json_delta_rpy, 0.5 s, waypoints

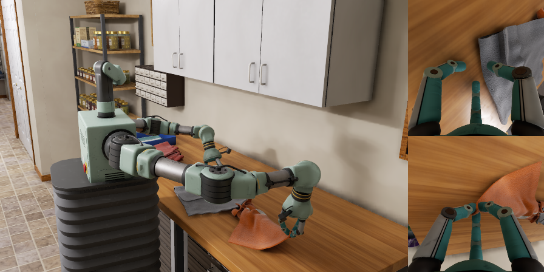R 527 -507 107, 3 23 -97, 14 96 24, 4, tips 0 -6 146, 9 7 146, -11 7 146. L 585 189 30, 7 -52 -85, 10 -85 52, 44, tips 0 32 146, 26 -15 145, -25 -15 146. Base. Camera -193 -1433 765, 38 88 -28, 92 -39 1

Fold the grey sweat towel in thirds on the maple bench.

{"right": {"position": {"x": 0.2, "y": -0.3, "z": -0.1}, "grip": 0.12, "thumb": {"thumb_x": 0.0, "thumb_y": 21.0, "thumb_z": -13.6}, "index": {"index_x": -25.9, "index_y": -17.0, "index_z": -20.5}, "middle": {"middle_x": 25.2, "middle_y": -14.3, "middle_z": -19.4}}, "left": {"position": {"x": 6.6, "y": -15.9, "z": 0.4}, "rotation": {"roll": 5.7, "pitch": 0.6, "yaw": -13.8}, "grip": 0.36, "thumb": {"thumb_x": 0.0, "thumb_y": 2.0, "thumb_z": 1.2}, "index": {"index_x": 3.5, "index_y": -1.8, "index_z": 1.4}, "middle": {"middle_x": -3.4, "middle_y": -1.9, "middle_z": 1.4}}, "base": {"forward": 0.1, "left": -0.2, "turn_left": 0.0}}
